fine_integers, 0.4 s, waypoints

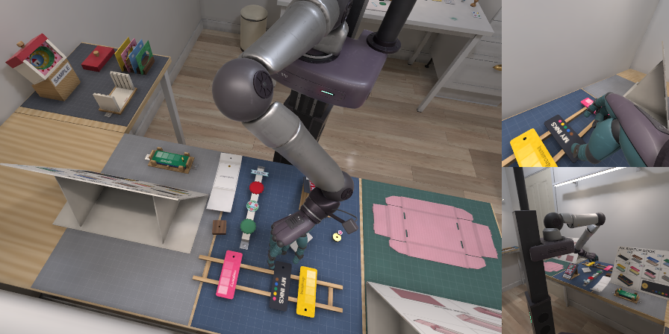R 502 178 938, 47 18 -86, 68 -69 22, 35, tips 15 12 125, 15 81 125, 6 44 74, -10 40 66, -22 39 60. Base. Camera 712 165 1644, -50 -24 -83, -49 87 4
50170,17777,93837,27539,12185,8126,3484,1536,1230,12468,1509,8065,12545,616,4363,7413,-1023,4031,6589,-2168,3882,5955,0,0,0

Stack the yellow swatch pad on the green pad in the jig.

53000,26953,92227,30655,5250,6861,3465,1538,1239,12470,1515,8051,12549,617,4364,7424,-1029,4042,6572,-2117,3931,5916,-7,-14,0
